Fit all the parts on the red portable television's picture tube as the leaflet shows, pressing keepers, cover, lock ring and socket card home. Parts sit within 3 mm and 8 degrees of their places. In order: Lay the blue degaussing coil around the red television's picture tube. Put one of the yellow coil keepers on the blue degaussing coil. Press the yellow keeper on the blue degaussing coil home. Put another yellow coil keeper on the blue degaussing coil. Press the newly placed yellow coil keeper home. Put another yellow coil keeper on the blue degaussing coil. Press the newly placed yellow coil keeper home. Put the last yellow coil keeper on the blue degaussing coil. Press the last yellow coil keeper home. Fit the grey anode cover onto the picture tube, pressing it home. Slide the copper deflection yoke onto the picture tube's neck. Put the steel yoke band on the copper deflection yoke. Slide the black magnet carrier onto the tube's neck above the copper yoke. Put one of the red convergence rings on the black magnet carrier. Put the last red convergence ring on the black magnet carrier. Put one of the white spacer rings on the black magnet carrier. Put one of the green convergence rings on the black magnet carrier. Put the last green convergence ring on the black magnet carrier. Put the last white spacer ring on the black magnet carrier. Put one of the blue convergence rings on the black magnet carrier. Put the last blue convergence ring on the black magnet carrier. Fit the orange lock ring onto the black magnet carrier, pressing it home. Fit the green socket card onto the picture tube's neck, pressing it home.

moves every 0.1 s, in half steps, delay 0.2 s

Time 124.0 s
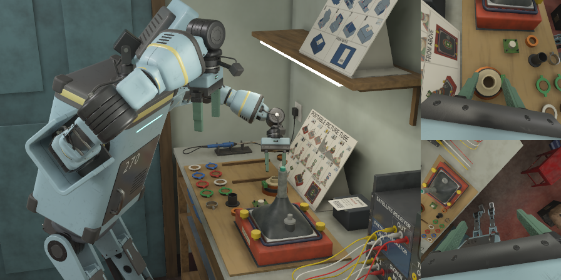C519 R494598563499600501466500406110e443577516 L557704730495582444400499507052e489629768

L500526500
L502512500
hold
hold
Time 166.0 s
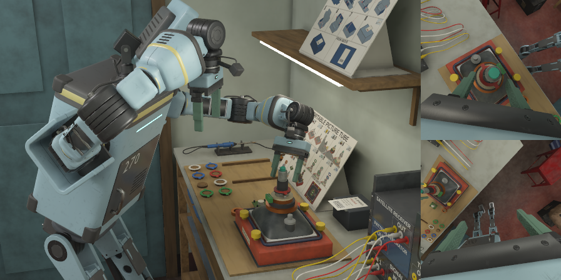C519 R494598563499600501466500406110e443576516 L554671644472587459417499555066e524639726

L480514592500500500503
L475522597
L474524595
L472528594
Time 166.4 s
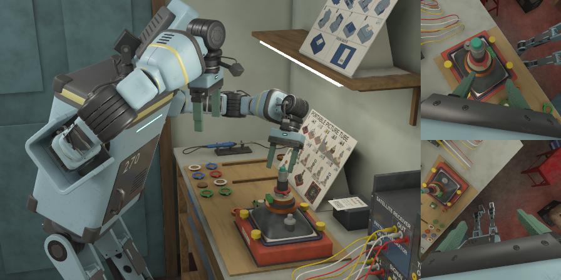C519 R495598563499600501466500406110e443577516 L551671660472587458416500555068e517638740

L472530594502502500500
L470532594
L468534592
L466536591
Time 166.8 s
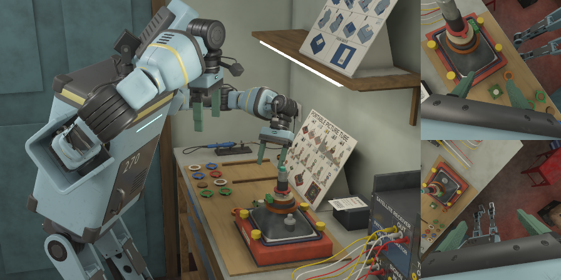C519 R494598563499600501466500406110e443576516 L545677681472587459417500555069e504635756

L465536589
L463538589
L463538589
L463536589
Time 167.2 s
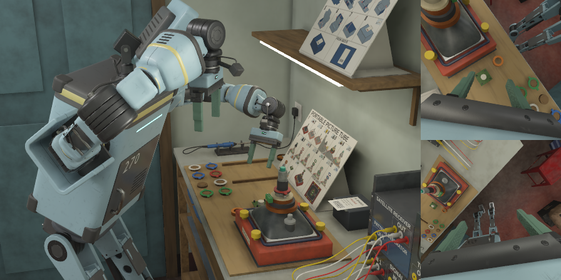C519 R494598563499600501466500406110e443576516 L537684701472587459417499555069e490627768

L461536588
L457538585e456464516
L455538585
L455536585
